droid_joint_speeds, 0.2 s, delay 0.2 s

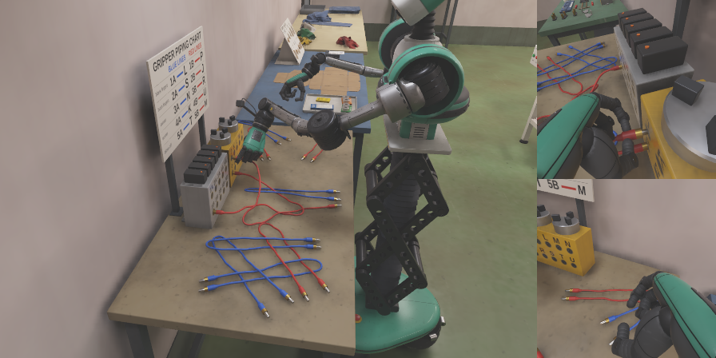R joints -10 50 16 110 77 -63 11, 433 -331 180, -1 50 -87, 100 3 0, 13, tips 17 27 107, 17 66 108, 6 43 74, -10 40 66, -22 39 60. L joints 58 6 -73 63 17 -104 155, 573 82 101, 46 0 -89, 9 -99 5, 2, tips 18 -34 106, 22 -57 108, 7 -45 63, -10 -43 56, -22 -42 51. Torso joints 390. Base. Camera 251 1328 818, 14 -84 -53, -99 -17 0

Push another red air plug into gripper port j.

[0.01, 0.00, -0.01, 0.00, 0.00, 0.00, 0.01, 0.87, 0.000, 0.000, 0.000, 0.000, 0.000, 0.000, 0.000, 0.000, 0.000, 0.000, 0.000, 0.000, 0.000, 0.000, 0.000, -0.01, -0.01, 0.00, -0.01, 0.00, 0.01, 0.00, 1.00, 0.003, -0.016, -0.015, 0.002, 0.012, -0.012, 0.000, 0.000, 0.000, 0.000, 0.000, 0.000, 0.000, 0.000, 0.000, 0.000, 0.000, 0.000, 0.00]
